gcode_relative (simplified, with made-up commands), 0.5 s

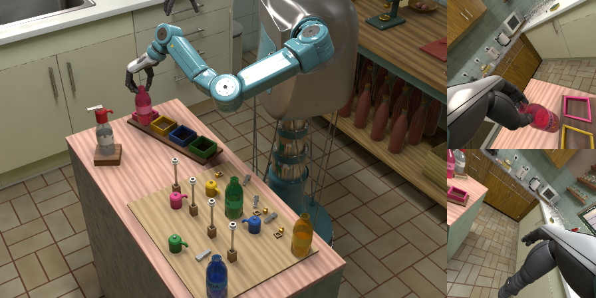R 357 -426 1125, 0 0 -100, 100 0 0, 96, tips 15 -12 123, 21 106 124, 4 106 125. L 565 47 1086, 0 0 -100, -100 5 0, 18, tips 16 -29 125, 24 -63 125, 6 -62 126. Base. Camera 609 1622 2098, -16 -76 -63, -98 20 0

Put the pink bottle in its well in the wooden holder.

T2 G91 G1 X-6.0 Y-85.0 Z-11.1 A0.1 B0.0 C8.9 S3.4
